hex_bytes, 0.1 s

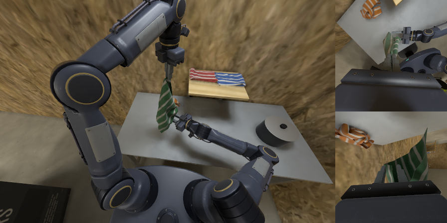R 30 605 427, -71 29 64, -67 0 -74, 30. L 5 288 424, -1 100 0, 67 1 -74, 3. Base. Head 8 52. Camera 790, 0 79 61, 100 0 0

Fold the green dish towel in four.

7FF80F8158017EF7F1B907FC7FD800800800800FF6800800800800800
